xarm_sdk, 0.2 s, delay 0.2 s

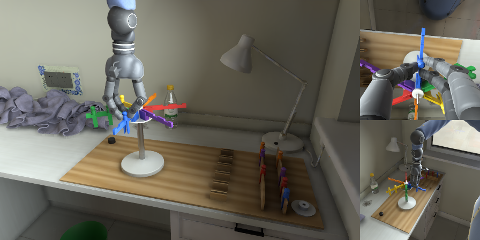R 598 -269 260, -2 5 -100, -1 100 5, 2, tips 0 -13 176, 15 16 178, -15 8 175. Base. Camera -56 -615 558, 88 24 -41, 25 -97 -1
arm.set_servo_cartesian([597.6, -269.0, 260.5, 176.9, -1.0, -179.4])
arm.set_gripper_position(11)
arm.move_thumb(0.0, -12.5, 175.7)
arm.move_index(15.2, 15.6, 178.0)
arm.move_middle(-15.2, 8.3, 175.2)
base.move(0.0, 0.0, 0.0)

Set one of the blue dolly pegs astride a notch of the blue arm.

arm.set_servo_cartesian([597.8, -268.8, 260.5, 176.8, -0.9, -179.3])
arm.set_gripper_position(12)
arm.move_thumb(0.0, -13.7, 175.8)
arm.move_index(15.2, 16.6, 178.0)
arm.move_middle(-15.2, 8.9, 174.8)
